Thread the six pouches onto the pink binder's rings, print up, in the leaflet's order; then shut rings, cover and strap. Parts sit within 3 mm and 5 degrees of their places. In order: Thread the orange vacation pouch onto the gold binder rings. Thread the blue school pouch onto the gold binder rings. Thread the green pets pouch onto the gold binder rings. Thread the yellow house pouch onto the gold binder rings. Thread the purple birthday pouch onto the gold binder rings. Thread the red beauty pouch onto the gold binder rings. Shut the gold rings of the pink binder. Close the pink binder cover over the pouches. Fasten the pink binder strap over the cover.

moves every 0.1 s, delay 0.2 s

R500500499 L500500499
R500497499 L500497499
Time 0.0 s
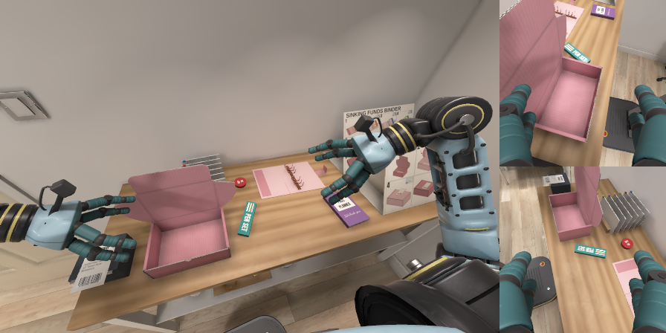C543 R542571321427567509505493600112t519434631i519566631m481566631r481434631e606594274 L429589297569566531549490413112t519566631i519434631m481434631r481566631e377582211

R500491499e500491500 L500490499e500491500
R500481499e500481500 L500481499e500482500
R500472499e500473500 L500472499e500474501
R501466498e501468502 L501467498e500471502
R501466498e502467503 L500466499e499470502
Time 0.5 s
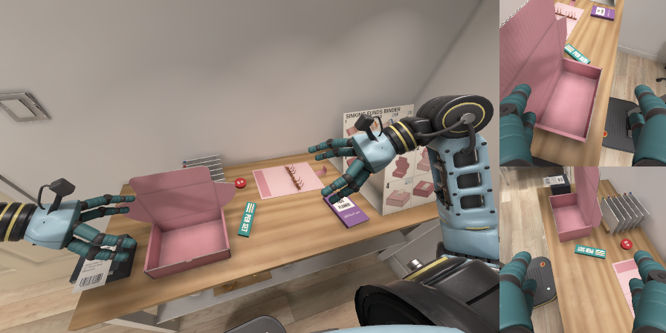C543 R542571321427567509505493600112t519434631i519566631m481566631r481434631e606592274 L429588297569566531549490413112t519566631i519434631m481434631r481566631e377580211

R500469499e501470502 L500470499e499472501
R500472499e500472501 L500472499e500473501
R500476499e499476498 L500476499e501474499
R500483499e498481496 L501482498e501478498
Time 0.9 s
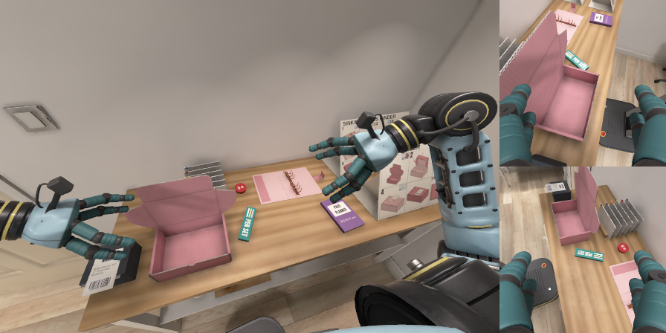C543 R542570321427567508505493600112t519434631i519566631m481566631r481434631e607591275 L429587297569566531549490413112t519566631i519434631m481434631r481566631e377580212

hold
hold
L500499499
hold
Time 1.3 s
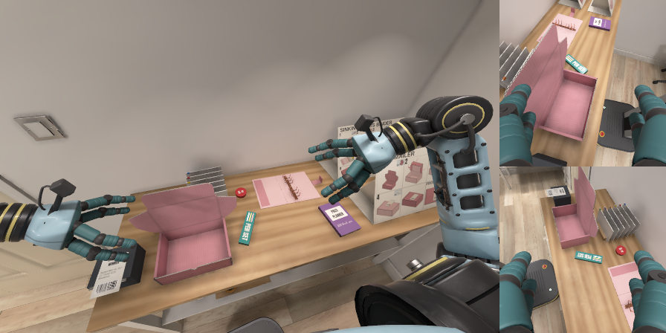C543 R542572321426567508505493600112t519434631i519566631m481566631r481434631e606594274 L429589297569566531549490413112t519566631i519434631m481434631r481566631e377582211

hold
L500499499
B500499499
B498495493
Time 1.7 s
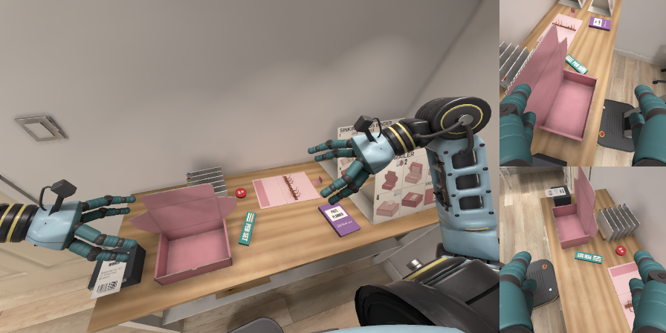C543 R542571321427567508505493600112t519434631i519566631m481566631r481434631e606594274 L429589297569566531549490413112t519566631i519434631m481434631r481566631e377582211

B496488481
B492478466
R506500499 B489469451
B485462440
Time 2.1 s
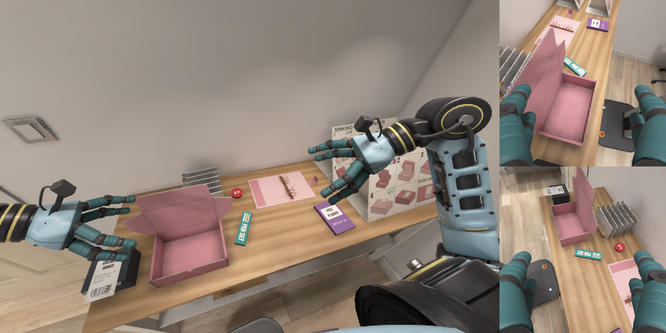C543 R543571321427568509505493600112t519434631i519566631m481566631r481434631e608594274 L430589297569565531549490413112t519566631i519434631m481434631r481566631e379582211

B483457431
B481453425
B480451421
B480450421
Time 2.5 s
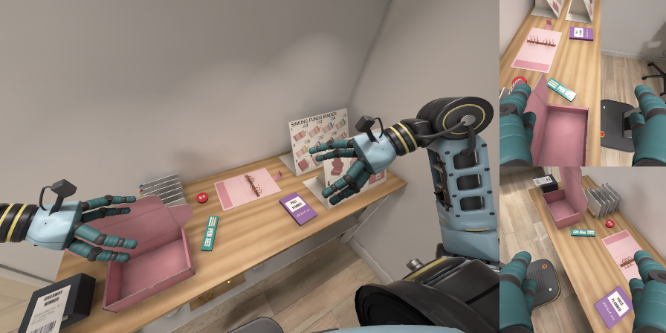C543 R542571321427567508505493600112t519434631i519566631m481566631r481434631e606594273 L430589297569566531549490413112t519566631i519434631m481434631r481566631e377582210

B481452424
B483456430
B485462438
B488468449
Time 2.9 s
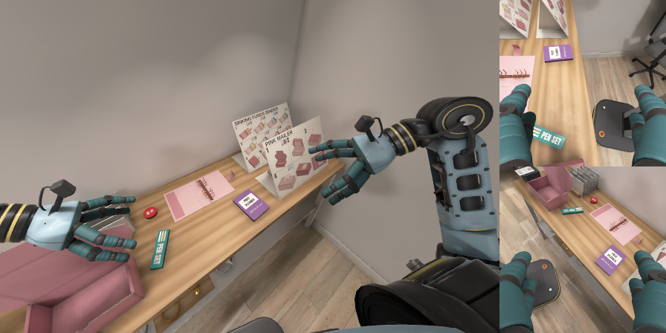C543 R542572321426567508505493600112t519434631i519566631m481566631r481434631e605594273 L429589297568566531549490413112t519566631i519434631m481434631r481566631e376582210

B491476463
B495485477
B500495492
B508505508
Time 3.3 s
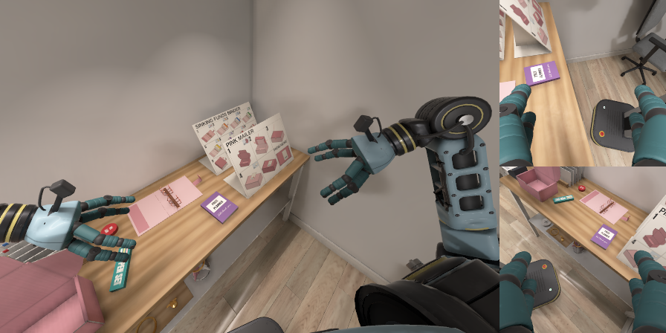C543 R542572321426567509505493600112t519434631i519566631m481566631r481434631e605593274 L429589297568566531549490413112t519566631i519434631m481434631r481566631e375582211

B518514523
B529523536
B539531548
B546537557
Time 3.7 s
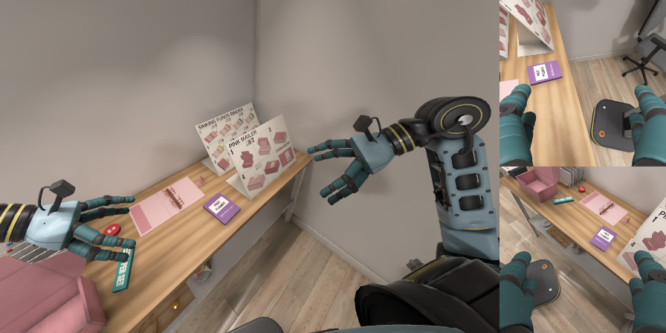C543 R542571321426567509505492600112t519434631i519566631m481566631r481434631e604593275 L429588298568566532549491413112t519566631i519434631m481434631r481566631e375582212

B549540562
B550541563
B549540562
B545536557
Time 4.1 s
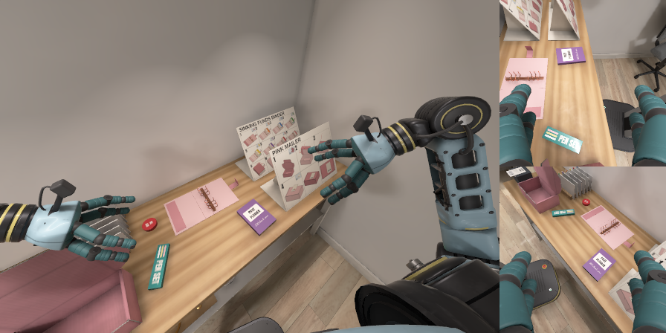C543 R542572321427567508505493600112t519434631i519566631m481566631r481434631e606593273 L429589297569566531549490413112t519566631i519434631m481434631r481566631e377582210

B538530548
B529523536
B519514522
hold
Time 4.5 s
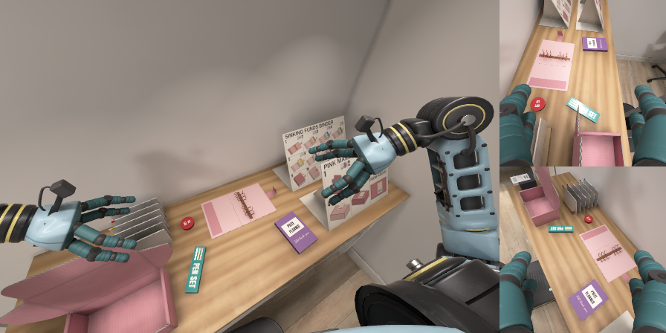C543 R543571320427568508505493600112t519434631i519566631m481566631r481434631e608594273 L430589297569565531549490413112t519566631i519434631m481434631r481566631e378581209

hold
hold
hold
hold
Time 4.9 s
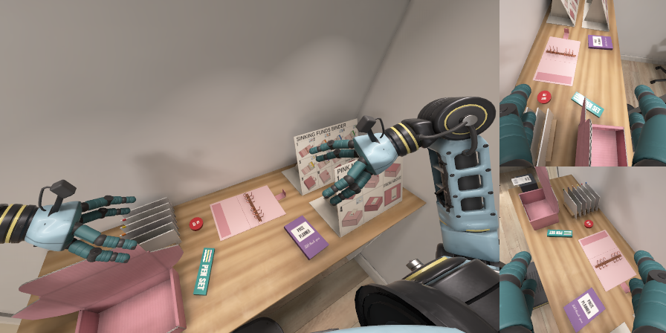C543 R543571321426567509505493600112t519434631i519566631m481566631r481434631e605594274 L430588297569566531549491413112t519566631i519434631m481434631r481566631e376582211

hold
hold
hold
hold
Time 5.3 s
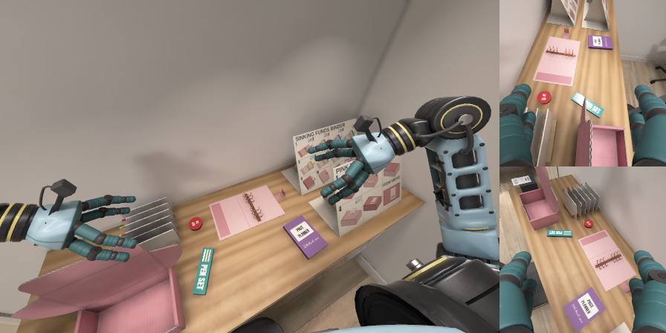C543 R542571321427567508505493600112t519434631i519566631m481566631r481434631e607593274 L429589297569566531549490413112t519566631i519434631m481434631r481566631e377582211

hold
hold
hold
Rt500497499i500503499m500503499r500497499
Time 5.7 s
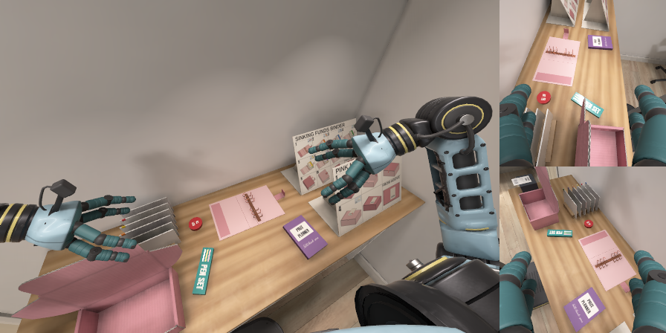C543 R542571321427567508505493600112t519434631i519566631m481566631r481434631e606593274 L429589297569566531549490413112t519566631i519434631m481434631r481566631e377582211

Rt500489494i500512494m500512494r500488494
Rt500479488i500521488m500521488r500479488
Rt500476484i500524484m500524484r500476484
Rt500482487i500519486m500519486r500481486
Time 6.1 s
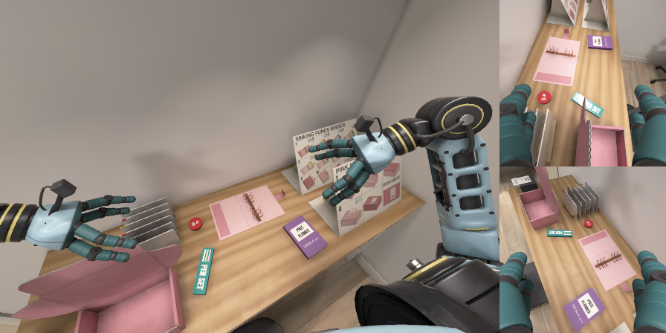C543 R542571321427567509505493600112t519423626i519576627m481576627r481424627e606594274 L429589297569566531549490413112t519566631i519434631m481434631r481566631e377582211

hold
Rt500497497
hold
Rt500503502i500498501m500498501r500502501 Lt500498500i500503500m500503500r500497500
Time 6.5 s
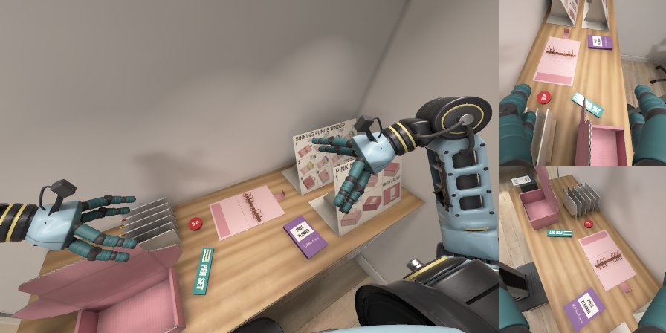C543 R542571321427567508505493600112t519405613i519594613m481594613r481406613e606593274 L429589297569566531549490413112t519566631i519434631m481434631r481566631e377582211

R498502499497501500500t500514509i500487509m500487509r500513509e504495498 L500498500498500499500t500488500i500512500m500512500r500488500
R494505500494502499500e510489495 L500496502494499497500t500488500i500512500m500512500r500488500
R489511502488505499500t500513508i500487508m500487508r500513508e512483496 L500493505489498494500t500489500i500511500m500511500r500489500
R484515504483507499500t500512508i500489507m500489507r500511507 L501491508484496492500t500489500i500511500m500511500r500489500
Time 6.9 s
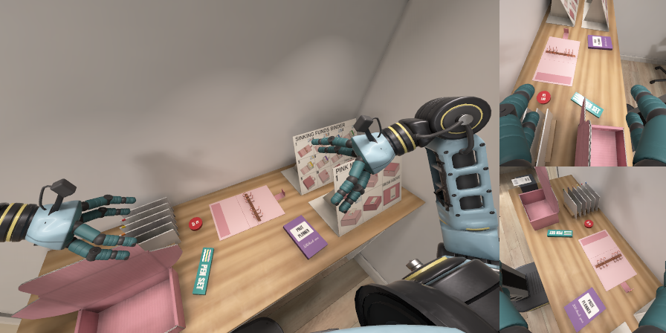C543 R542572321427568507506495600112t519416620i519585619m481585619r481415619e607592273 L429588298569566530549488414097t519556631i519443631m481443631r481557631e377582212

R481518505479508499500t500512508i500490506m500490506r500510506 L500489510480496490500t500489500i500511500m500511500r500489500
R479520505478509498500t500511507i500487508m500487508r500513508 L500488511479495490500t500489500i500511500m500511500r500489500
R479520505477509498500t500505502i500490505m500490505r500510505 L500487511478495489500t500489500i500511500m500511500r500489500
R479521504477510498500t500501501i500498501m500498501r500502501 L501487510479495490500t500489500i500511500m500511500r500489500
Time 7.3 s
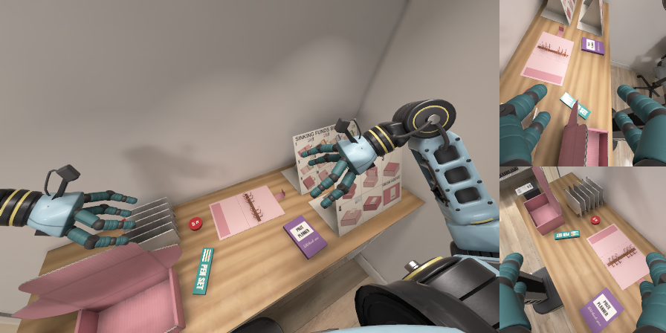C543 R536578323428570498514517598112t519430629i519573627m481573627r481427627e611586274 L429585301575563520550465421072t519543631i519455631m481455631r481545631e378583222

R479520504477510498500t500505502i500494502m500494502r500506502 L501487510479495489500t500489500i500511500m500511500r500489500
R479520504477509498500t500516505i500480506m500480506r500520506 L501488510479496489500t500488500i500512500m500512500r500488500
R478520504477509498500t500502501i500499501m500499501r500501501 L500488511478495489500t500488500i500512500m500512500r500488500
R478520505477509498500t500496499i500503500m500503500r500497500 L500488511478496489500t500487500i500513500m500513500r500487500
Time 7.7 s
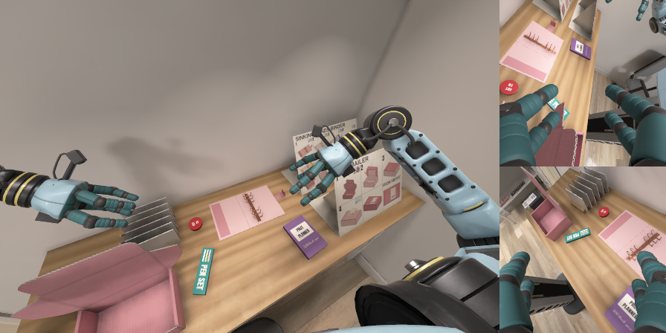C543 R529585324429569487524541588109t519438633i519563632m481563632r481437631e613578278 L430581304582557509548441435045t519529632i519468632m481468632r481532632e379583231

R480521506477510499500i500508498m500508498r500492498 L500488510478495490500t500494499i500513499m500513499r500487499
R481520506478511499500 L501488510479495490500t500494499i500506499m500506499r500494499
R480520506478511498500t500499499 L501488510479495490500t500496500i500506500m500506500r500494500
R479519505478510497500 L501488510479495489500t500495499i500506498m500506498r500494498
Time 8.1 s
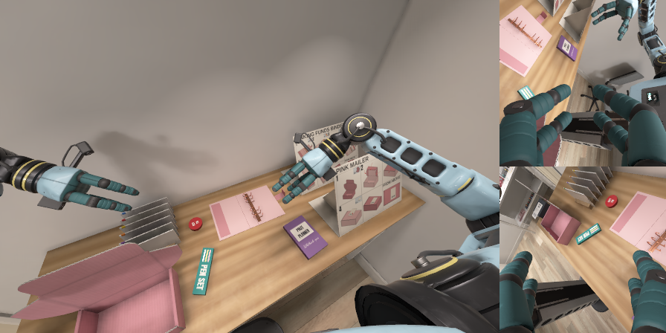C543 R522592326429566476533562571112t519435632i519565632m481565632r481434632e613569284 L430577308588548499543421455020t519518631i519481631m481481631r481519631e382583239

R479518504478510496500 L500489510478495489500t500499500i500501500m500501500r500499500
R479515504479510495500 L500488510479495489500t500495499i500507498m500507498r500493498
R481512504481511493500 L500488509479495489500t500501501i500499501m500499501r500501501
R482508504482512491500 L501488509479495489500i500499501m500499501r500500501
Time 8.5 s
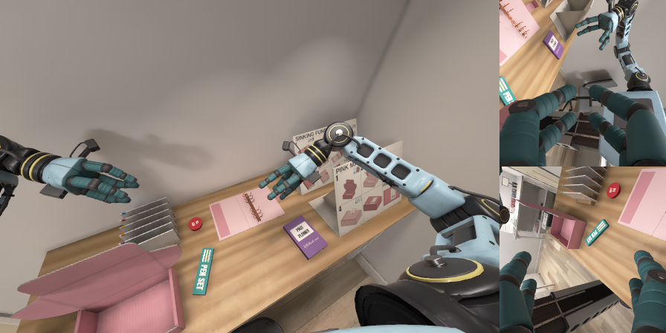C543 R515598328428561467543577548112t519434631i519566631m481566631r481434631e605579290 L430573311593536494534408479012t519514630i519485630m481485630r481515630e384582244

R484506504484513489500 L501489509478495489500i500498501m500498501r500502501
R484503504484514488500 L501489510478495489500t500501500
R485501505485514487500 L501488510478495489500
R485500505485514487500 L500488510479495489500
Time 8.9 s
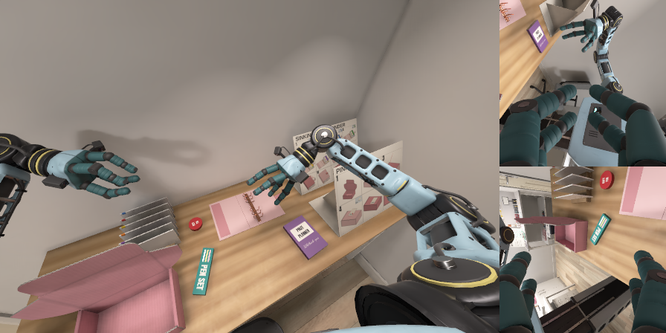C543 R509600329430562465557578525112t519434631i519566631m481566631r481434631e600583295 L431569315597522491523403505013t519515631i519485631m481485631r481515631e386582248

R486500504485513486500 L500490509479495491500
R486501504484513486500 L499493509479494493500
R486501504484514486500 L499497508480492496500
R485501505485514486500 L499501508481491499500
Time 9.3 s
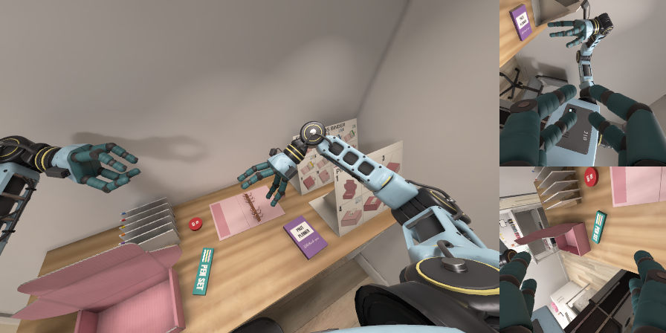C543 R504601331435566463572569498112t519434631i519566631m481566631r481434631e594583300 L430565319599509494510406533013t519515631i519485631m481485631r481515631e387582249

R485500505485514487500 L498505507481490503500
R485500505485513487500 L497509507482489506500
R485501505485513486500 L496512508482488509500
R486501504485513486500 L496514508482487511500
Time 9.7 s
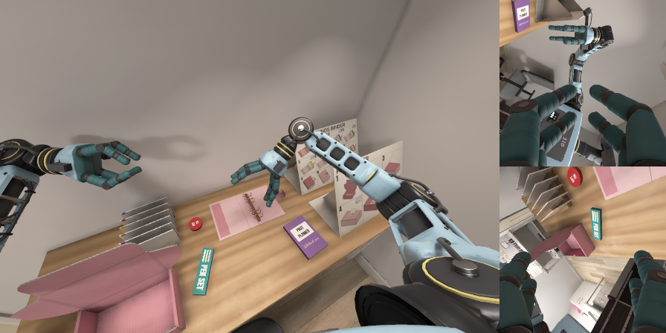C543 R500601333439569461579557477112t519434631i519566631m481566631r481434631e588583305 L430566322599511502508415551013t519515631i519485631m481485631r481515631e386581248

R485501505485514486500 L496515508482487512500
R486501505484514486500 L495515507483487512500
R486500505484514487500 L496514507483488512500
R486500505485513487500 L496515508482488512500
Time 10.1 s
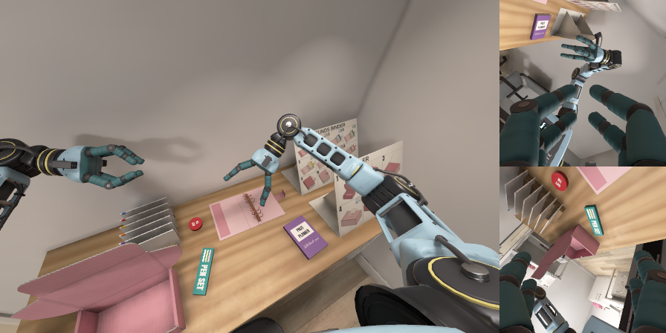C543 R495602335444571457581538456112t519434631i519566631m481566631r481434631e581583309 L429572325596525512510428569013t519515631i519485631m481485631r481515631e383579245

R486501505485513487500 L496515508482487512500
R486501505485513486500 L496515508482487512500
R485501505485514486500 L496515508483487513500
R485501504485514486500 L497514508483488513500
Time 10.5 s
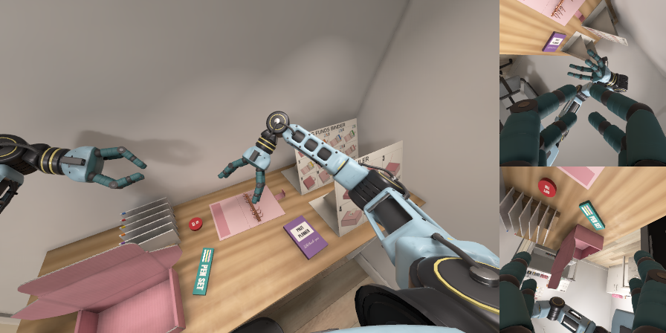C543 R490602337448570452578516439112t519434631i519566631m481566631r481434631e574582313 L427577328589540519507445583013t519515631i519485631m481485631r481515631e382575244

R486501505485514486500 L497514508482488513500
R486501505484513487500 L497515508482487512500
R486501505484513487500 L497515508482487512500
R486501505485513487500 L497515509483487512500
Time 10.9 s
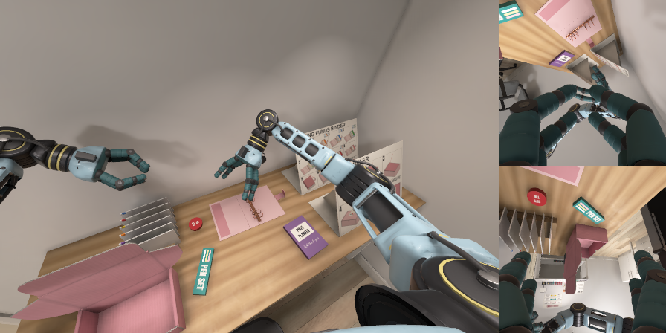C543 R485603339451569447568491427112t519434631i519566631m481566631r481434631e566580316 L425583332580557521501464593013t519515631i519485631m481485631r481515631e382572246

R486501505485514486500 L497515509482488512500
R486501505485514486500 L496515509482488513500
R486501505485514486500 L495516507483488513500
R487501505485513486500 L493518505484488514500
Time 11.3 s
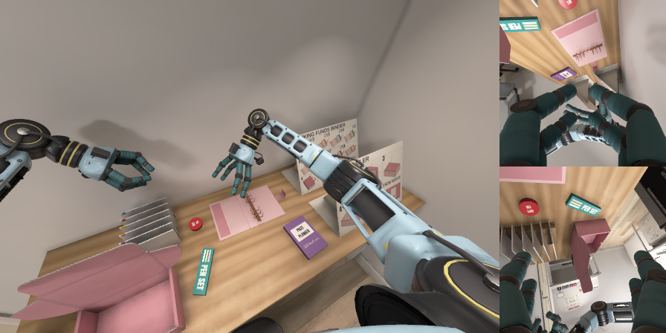C543 R480603341453566441553468421112t519434631i519566631m481566631r481434631e558578318 L424589335568571518491484598013t519515631i519485631m481485631r481515631e384568250

R488501504486512488500 L489522500486488514500
R490501503489510490500 L484525496487489515500
R494501501493507494500 L479530491489490516500
L474533486491490518500
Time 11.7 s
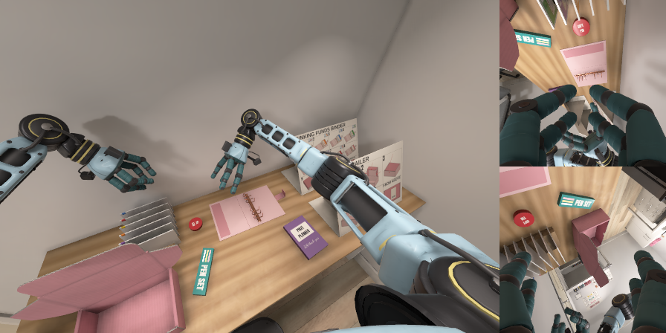C543 R476604343454563437535448422112t519434631i519566631m481566631r481434631e550576318 L420596336554583513479499598013t519515631i519485631m481485631r481515631e385566253

L471536482492491519500
R501499498 L468538480493491519500
L467539479493492519500
L465540478493492519500
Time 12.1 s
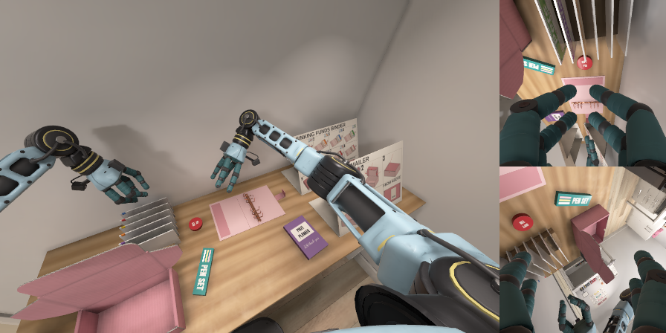C543 R475604343454562437532445423112t519434631i519566631m481566631r481434631e549575318 L410608331535593509469503595013t519515631i519485631m481485631r481515631e383566250

L465540478494492519500
L466540479494492519500
L470535481494493517500
L476528484495494514500
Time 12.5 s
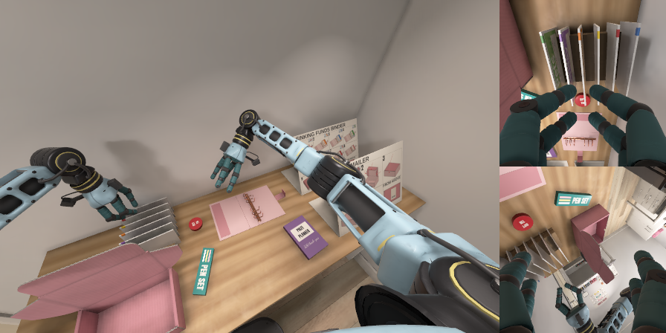C543 R475604343454562437532445423112t519434631i519566631m481566631r481434631e549575318 L398622324514599504459502591013t519515631i519485631m481485631r481515631e381568245

L485518490497496510500
L493509494
hold
hold
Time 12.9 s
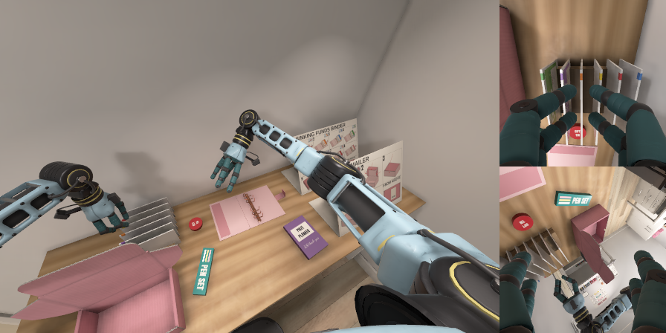C543 R475604343454562437532445423112t519434631i519566631m481566631r481434631e549575318 L391630320500600500454500589013t519515631i519485631m481485631r481515631e380569244

L501499499
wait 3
R502499498 L502498499
R502498497
hold
hold
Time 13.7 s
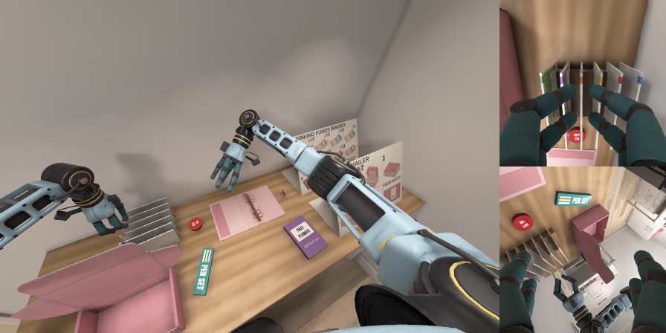C543 R475604343454562437532445423112t519434631i519566631m481566631r481434631e550576318 L391630320500600500454500589013t519515631i519485631m481485631r481515631e380569244

hold
L501504499
R501500499 L501510498
L501518498
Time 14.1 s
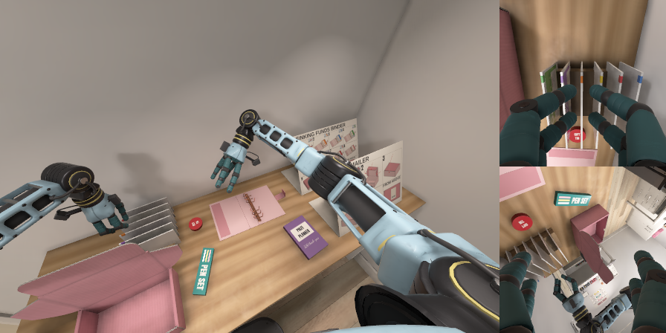C543 R475604343454562437532445423112t519434631i519566631m481566631r481434631e550576318 L391630320500600500454500589013t519515631i519485631m481485631r481515631e380569244

L501524497
L501527498
L501526498500500500500
L501522498
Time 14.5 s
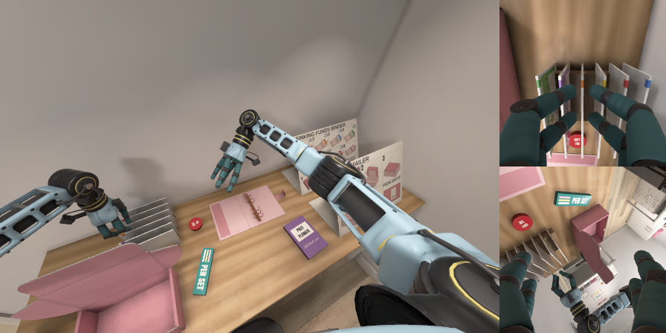C543 R475604343454562437532445423112t519434631i519566631m481566631r481434631e550576318 L391637320500600500454500589013t519515631i519485631m481485631r481515631e381572244

L501518498
L501513499
L501509499
L501505499
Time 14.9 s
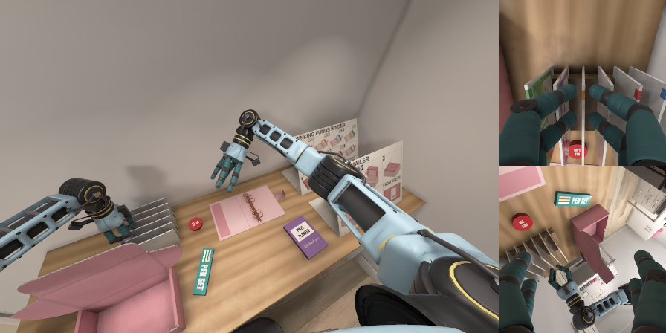C543 R475604343454562437532445423112t519434631i519566631m481566631r481434631e550576318 L391644319500600500454501589013t519515631i519485631m481485631r481515631e382574244

hold
hold
Lt500495500i500505500m500505500r500495500
hold
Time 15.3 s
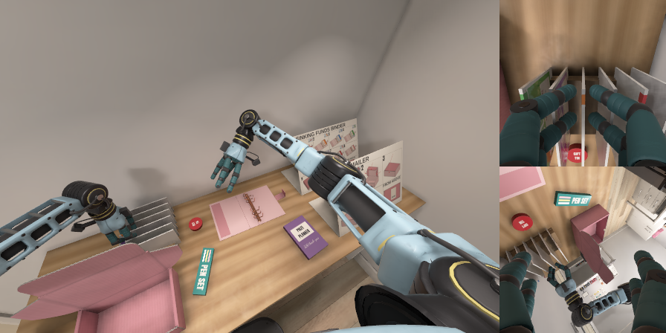C543 R475604343454562437532445423112t519434631i519566631m481566631r481434631e550576318 L391645319500600500454500589013t519515631i519485631m481485631r481515631e382575245

Lt500495500i500505500m500505500r500495500
Lt500495500i500505500m500505500r500495500
Lt500495500i500505500m500505500r500495500
Lt500497500i500502500m500505500r500495500
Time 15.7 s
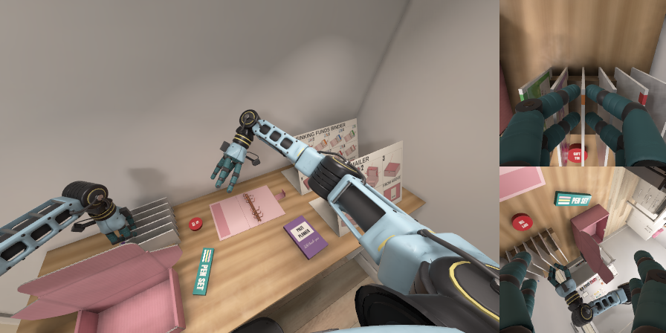C543 R475604343454562437532445423112t519434631i519566631m481566631r481434631e550576318 L391645319500600500454500589002t519509631i519491631m481491631r481509631e382575245

Lt500496498i500507497m500506497r500494497
Lt500489494i500517491m500517491r500483491
Lt500483490i500526484m500526484r500474484
Lt500483490i500527483m500527483r500474483
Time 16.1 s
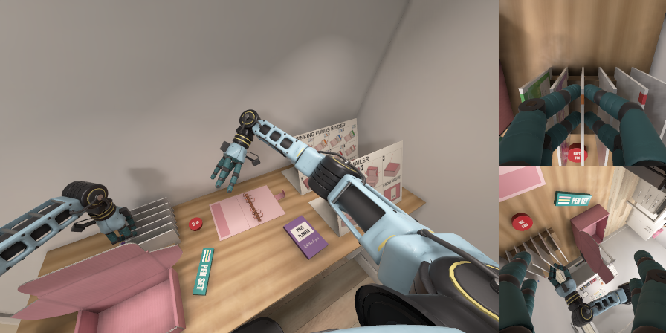C543 R475604343454562437532445423112t519434631i519566631m481566631r481434631e550576318 L391645319500600500454500589000t519507631i519492631m481492631r481507631e382575245

Lm500526483
hold
hold
hold
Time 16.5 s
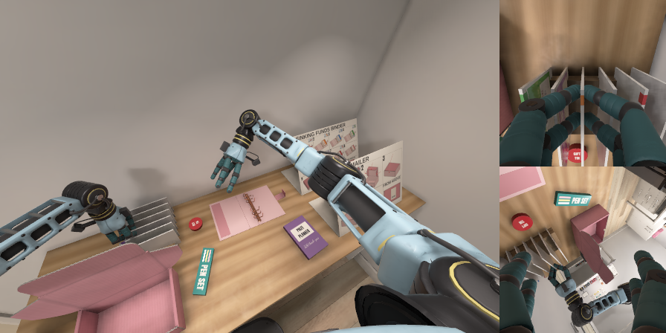C543 R475604343454562437532445423112t519434631i519566631m481566631r481434631e550576318 L391645319500600500454500589000t519506630i519493631m481493631r481507631e382575245

L502499497
L503499495
L504499493
L504499492
L504499492
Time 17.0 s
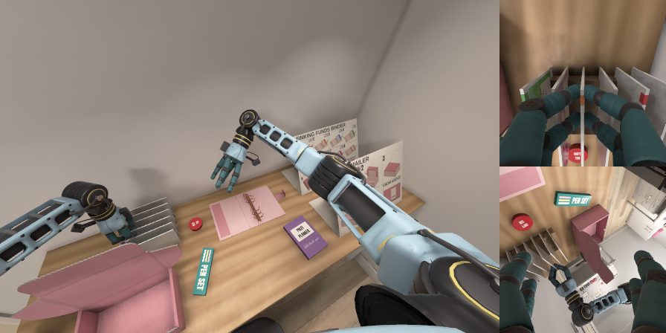C543 R475604343454562437532445423112t519434631i519566631m481566631r481434631e550576318 L391645319500600500454500589000t519506630i519493631m481493631r481507630e381575244

L504499493
L504499494
L503499496
hold
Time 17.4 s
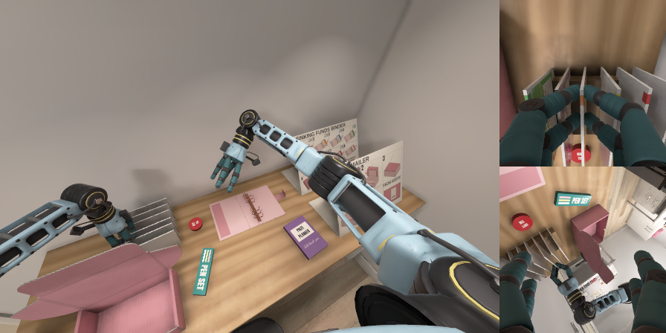C543 R475604343454562437532445423112t519434631i519566631m481566631r481434631e550576318 L392645317500600500454500589000t519506630i519493631m481493630r481507631e381574242

hold
hold
L502499498t500485492i500526484m500525484r500475484
L502499496i500525485m500524485r500476485
L503499494t500486493i500524486m500523486
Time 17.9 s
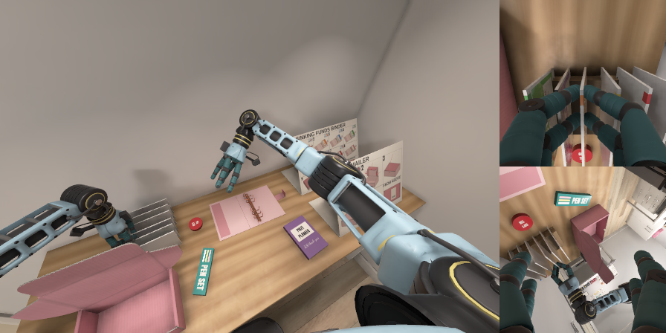C543 R475604343454562437532445423112t519434631i519566631m481566631r481434631e550576318 L393645316500600500454500589000t519506630i519493631m481493630r481507631e381574242

L504499492r500477486
L505499491t500487493
L505499491i500523486m500522486
L505499492m500522487r500477487
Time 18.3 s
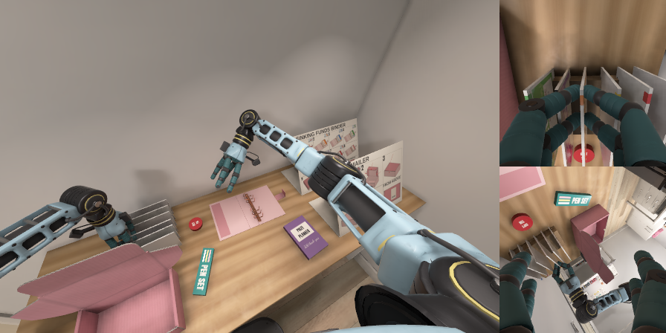C543 R475604343454562437532445423112t519434631i519566631m481566631r481434631e550576318 L393645314500600500454500589000t519506630i519493631m481493630r481507631e380574240

L504499494
L502499497
L500497499500499500500
L500493501
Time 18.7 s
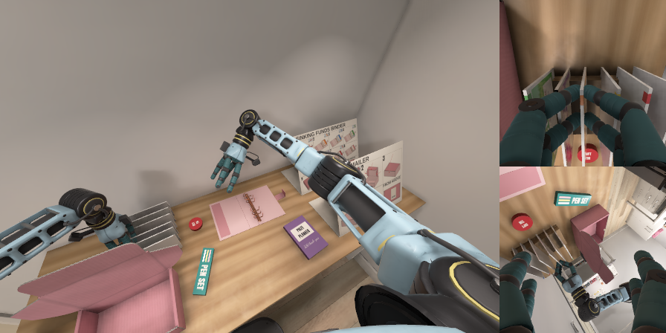C543 R475604343454562437532445423112t519434631i519566631m481566631r481434631e550576318 L395645313500600500454500589000t519506630i519493631m481493630r481507631e379574239

L499487502500498500500
L500476502
L500464502e497485502
L500450500
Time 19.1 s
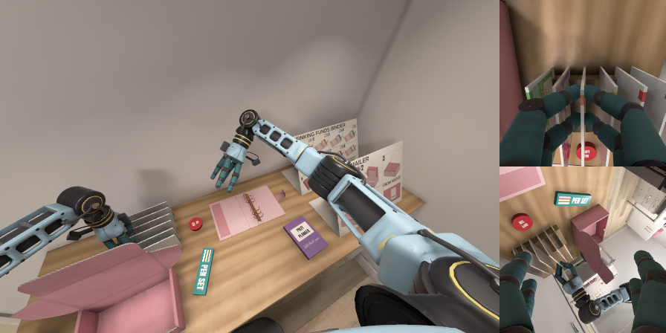C543 R475604343454562437532445423112t519434631i519566631m481566631r481434631e550576319 L394642313500600500452500588000t519507630i519493630m481493630r481507631e379573239

L501440500
L502436500
L506438501501501501500
L518453507504504503500
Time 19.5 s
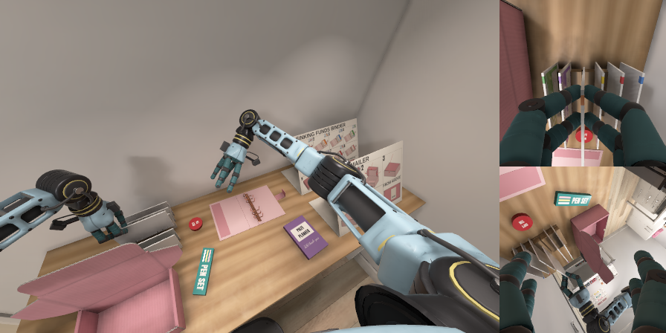C543 R475604343454562437532445423112t519434631i519566631m481566631r481434631e550576318 L394624314500600500452500588000t519507630i519493630m481493630r481507631e377566238

L532471513507507507500
L544488518511510510500
L550497519513512512500
L551499516514514512500
